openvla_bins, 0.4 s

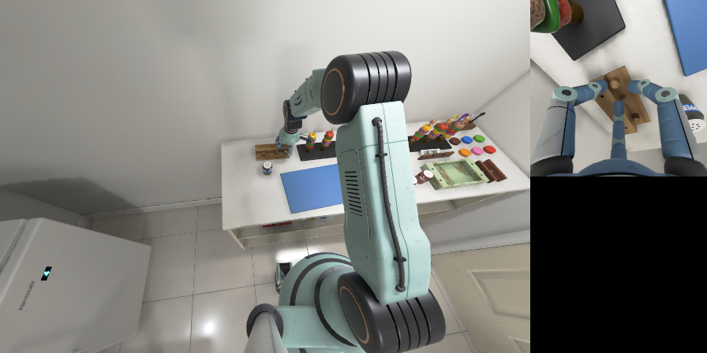R 103 -133 851, -1 41 91, -78 57 -27, 33, tips 0 -27 147, 20 12 147, -20 12 147. Base. Camera 731, 0 -49 -87

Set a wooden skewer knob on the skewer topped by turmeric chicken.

127 129 130 128 128 128 34 128 134 127 122 124 126 134 124 126 128 128 128
